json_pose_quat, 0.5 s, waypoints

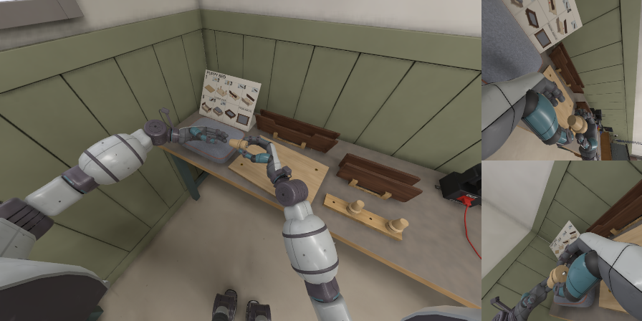R 593 29 1063, 34 94 -1, 94 -34 0, 36, tips 21 29 153, 34 85 154, 8 86 155. L 632 144 1058, -34 -94 0, -81 29 51, 69, tips 21 -13 154, 33 -103 155, 9 -103 155. Base. Head 5 50. Camera 130 6 1526, 64 6 -77, 9 -100 0
{"right": {"position": [0.593, 0.029, 1.063], "rotation": [0.407, -0.581, -0.407, -0.575], "gripper": 0.036, "thumb": [0.021, 0.029, 0.153], "index": [0.034, 0.085, 0.154], "middle": [0.008, 0.086, 0.155]}, "left": {"position": [0.632, 0.144, 1.058], "rotation": [0.665, 0.544, -0.452, 0.239], "gripper": 0.069, "thumb": [0.021, -0.013, 0.154], "index": [0.033, -0.103, 0.155], "middle": [0.009, -0.103, 0.155]}, "base": [0.000, 0.000, 0.000], "head": [0.086, 0.872]}

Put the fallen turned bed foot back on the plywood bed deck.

{"right": {"position": [0.592, 0.029, 1.064], "rotation": [0.406, -0.581, -0.407, -0.576], "gripper": 0.021, "thumb": [0.025, 0.065, 0.141], "index": [0.031, 0.067, 0.149], "middle": [0.008, 0.067, 0.148]}, "left": {"position": [0.631, 0.144, 1.058], "rotation": [0.664, 0.545, -0.452, 0.240]}, "base": [0.028, -0.013, -0.196], "head": [0.087, 0.872]}
